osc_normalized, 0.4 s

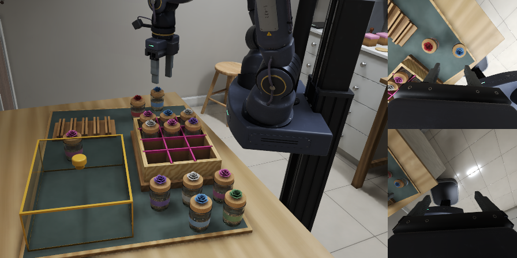R 414 -165 1124, 0 0 -100, 0 -100 0, 110. L 399 146 999, 0 0 -100, -45 -89 0, 60. Base. Camera 266 1158 1384, 2 -87 -48, -100 -6 7

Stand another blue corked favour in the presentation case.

[0.001, -0.002, -0.001, 0.000, 0.000, 0.000, -1.00, 0.084, -0.166, -0.131, 0.000, 0.000, 0.000, -0.09, 0.000, 0.000, 0.000]
